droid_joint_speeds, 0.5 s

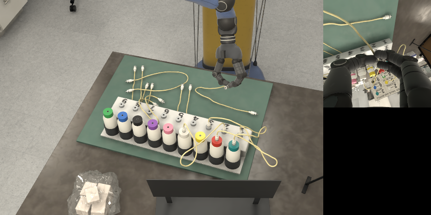R joints 99 25 -105 106 -66 -30 108, 872 2 179, 58 8 -81, 38 85 36, 0, tips 0 -13 159, 15 3 160, -15 10 160. Torso joints 785. Base. Camera 2120 -38 1548, -63 -13 -77, -10 99 -8

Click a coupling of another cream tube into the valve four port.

[-0.17, 0.20, 0.09, 0.15, 0.16, -0.48, 0.87, 1.00, 0.000, 0.000, 0.000, 0.000, 0.000, 0.000, 0.000, 0.000, 0.000, 0.001, 0.000, 0.000, 0.000]
